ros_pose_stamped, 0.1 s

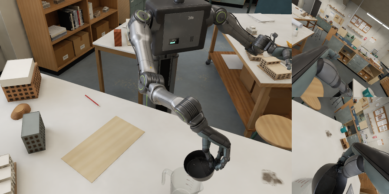R 915 -236 215, 43 -14 -89, 31 95 0, 0, tips 18 48 148, 25 64 149, 4 61 149, -15 56 143, -33 61 130. L 578 509 325, 93 -10 -35, -12 -99 -3, 114, tips 18 13 147, 25 -124 148, 5 -124 149, -15 -125 145, -33 -123 122. Camera 1328 -677 941, -74 28 -61, 34 94 2
right_pose: {position: {x: 0.9146, y: -0.2357, z: 0.2150}, orientation: {x: 0.155, y: 0.961, z: -0.037, w: 0.228}}
right_gripper: {position: 0.0000}
right_thumb: {thumb_x: 0.0182, thumb_y: 0.0477, thumb_z: 0.1476}
right_index: {index_x: 0.0249, index_y: 0.0637, index_z: 0.1492}
right_middle: {middle_x: 0.0045, middle_y: 0.0614, middle_z: 0.1489}
right_ring: {ring_x: -0.0146, ring_y: 0.0562, ring_z: 0.1434}
right_little: {little_x: -0.0331, little_y: 0.0614, little_z: 0.1302}
left_pose: {position: {x: 0.5776, y: 0.5090, z: 0.3252}, orientation: {x: 0.818, y: -0.059, z: 0.571, w: 0.022}}
left_gripper: {position: 0.1142}
left_thumb: {thumb_x: 0.0179, thumb_y: 0.0126, thumb_z: 0.1470}
left_index: {index_x: 0.0251, index_y: -0.1241, index_z: 0.1484}
left_middle: {middle_x: 0.0048, middle_y: -0.1245, middle_z: 0.1491}
left_ring: {ring_x: -0.0149, ring_y: -0.1253, ring_z: 0.1447}
left_little: {little_x: -0.0334, little_y: -0.1230, little_z: 0.1224}

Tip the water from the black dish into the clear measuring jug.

right_pose: {position: {x: 0.9155, y: -0.2381, z: 0.2355}, orientation: {x: 0.197, y: 0.959, z: 0.038, w: 0.199}}
right_thumb: {thumb_x: 0.0198, thumb_y: 0.0742, thumb_z: 0.1359}
right_index: {index_x: 0.0236, index_y: 0.0480, index_z: 0.1428}
right_middle: {middle_x: 0.0050, middle_y: 0.0570, middle_z: 0.1467}
right_ring: {ring_x: -0.0140, ring_y: 0.0534, ring_z: 0.1418}
right_little: {little_x: -0.0330, little_y: 0.0614, little_z: 0.1302}
left_pose: {position: {x: 0.5775, y: 0.5090, z: 0.3253}, orientation: {x: 0.818, y: -0.059, z: 0.572, w: 0.022}}
